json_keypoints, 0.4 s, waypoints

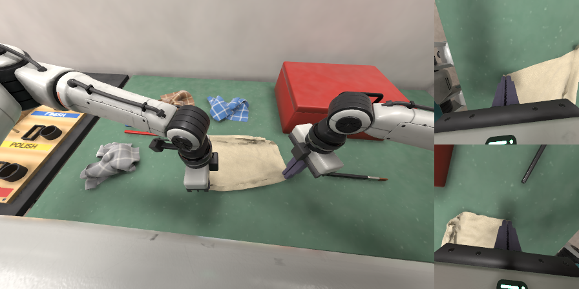R 373 -199 815, -1 5 -100, -95 -32 -1, 2. L 312 60 814, 0 -5 -100, 100 9 0, 2. Base. Head 6 54. Camera 142 8 1268, 58 6 -81, 10 -99 0
{"right": {"points": [373.8, -205.3, 934.6, 383.2, -195.4, 814.9, 362.1, -202.6, 814.7]}, "left": {"points": [311.2, 65.9, 933.9, 322.8, 60.9, 814.0, 300.6, 58.9, 814.0]}, "base": [0.0, 0.0, 0.000], "head": [0.101, 0.949]}

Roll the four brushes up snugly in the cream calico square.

{"right": {"points": [374.8, -205.9, 933.5, 385.9, -195.2, 813.7, 360.1, -204.0, 813.6]}, "left": {"points": [311.2, 65.7, 932.0, 321.6, 61.0, 812.1, 301.7, 59.4, 812.1]}, "base": [0.0, -0.1, 0.000]}
